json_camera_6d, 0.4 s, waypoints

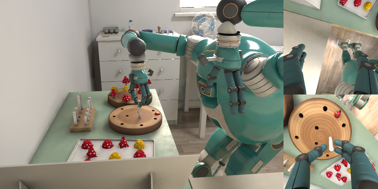R -11 33 1046, 4 94 35, 71 22 -67, 18, tips 0 -18 145, 12 17 147, -12 17 147. L 225 10 683, 1 93 37, -27 -35 90, 126, tips 0 75 145, 12 -74 147, -12 -74 147. Base. Camera 528, -1 -93 -37
{"right": {"position": [-0.011, 0.033, 1.046], "rotation": [0.707, -0.269, 0.654, 0.706, 0.222, -0.672], "gripper": 0.018, "thumb": [0.000, -0.018, 0.145], "index": [0.012, 0.017, 0.147], "middle": [-0.012, 0.017, 0.147]}, "left": {"position": [0.225, 0.010, 0.683], "rotation": [-0.964, 0.111, -0.243, -0.267, -0.353, 0.897], "gripper": 0.126, "thumb": [0.000, 0.075, 0.145], "index": [0.012, -0.074, 0.147], "middle": [-0.012, -0.074, 0.147]}, "base": [0.000, 0.000, 0.000]}

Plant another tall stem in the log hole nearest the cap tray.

{"right": {"position": [-0.011, 0.032, 1.046], "rotation": [0.707, -0.268, 0.654, 0.706, 0.222, -0.672], "gripper": 0.028, "thumb": [0.000, -0.023, 0.145], "index": [0.012, 0.022, 0.147], "middle": [-0.012, 0.022, 0.147]}, "left": {"position": [0.225, 0.010, 0.683], "rotation": [-0.964, 0.111, -0.243, -0.267, -0.353, 0.897], "gripper": 0.126, "thumb": [0.000, 0.075, 0.145], "index": [0.012, -0.074, 0.147], "middle": [-0.012, -0.074, 0.147]}, "base": [0.000, 0.000, 0.000]}
